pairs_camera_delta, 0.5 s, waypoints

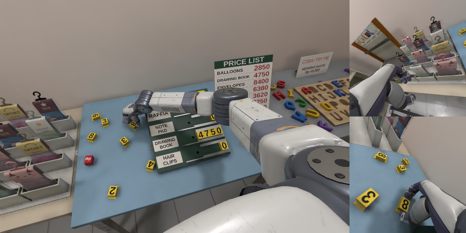R -204 33 852, 0 65 76, -81 -44 38, 42, tips 15 18 125, 24 75 126, 7 76 125, -10 40 66, -21 40 59. L -549 216 383, -1 65 76, 71 54 -46, 37, tips 15 -20 124, 24 -73 125, 6 -73 125, -10 -41 66, -21 -39 59. Base. Head -31 49. Camera 695, 0 -65 -76

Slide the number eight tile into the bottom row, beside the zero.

R: position x=+0 y=+3 z=+3 rotation rx=+0.1 ry=-0.1 rz=+0.0 grip=-26 thumb thumb_x=+1 thumb_y=+18 thumb_z=-3 index index_x=-1 index_y=-11 index_z=-1 middle middle_x=+0 middle_y=-11 middle_z=-1 ring ring_x=+0 ring_y=+0 ring_z=-1 little little_x=+0 little_y=+0 little_z=-1 | L: position x=+0 y=+0 z=+0 grip=+1 thumb thumb_x=+0 thumb_y=+0 thumb_z=+0 index index_x=+0 index_y=+0 index_z=+0 middle middle_x=+0 middle_y=+0 middle_z=+0 ring ring_x=+0 ring_y=+0 ring_z=-1 little little_x=+0 little_y=+0 little_z=-1 | base forward=+0 left=+0 turn_left=+0.0 | head pan=+0.1 tilt=+0.0
